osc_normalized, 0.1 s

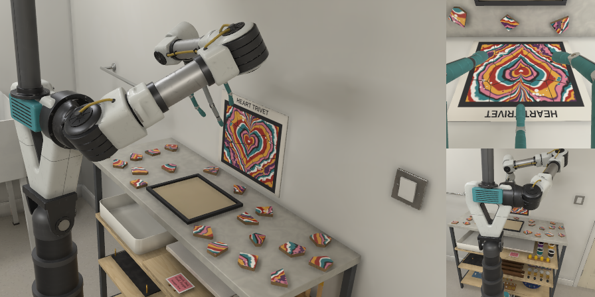R 580 -62 306, 49 -8 -87, 57 78 25, 103, tips 0 -60 205, 50 29 205, -50 29 205. Base. Camera -496 -1087 792, 68 63 -38, 69 -72 6

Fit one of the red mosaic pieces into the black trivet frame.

[0.000, 0.000, 0.000, 0.000, 0.000, 0.000, -0.04, 0.000, 0.015, -0.005, -0.011, -0.006, -0.005, 0.011, -0.005, -0.005, 0.000, 0.000, 0.000]
